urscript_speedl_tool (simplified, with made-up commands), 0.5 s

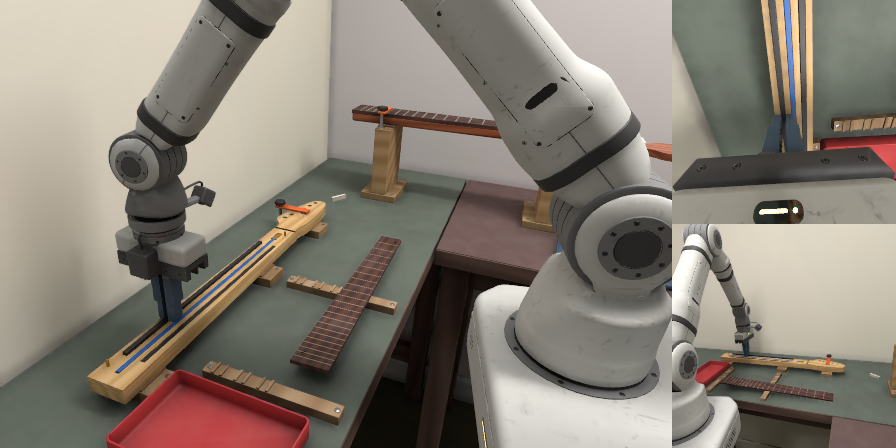R -219 407 554, 0 100 0, 93 0 -38, 5. Camera 1283, 2 43 90, 100 -4 0

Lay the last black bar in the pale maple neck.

speedl(in_tool([0.000, 0.000, 0.001, 0.00, 0.00, -0.01]), a=5)
rq_move(209)
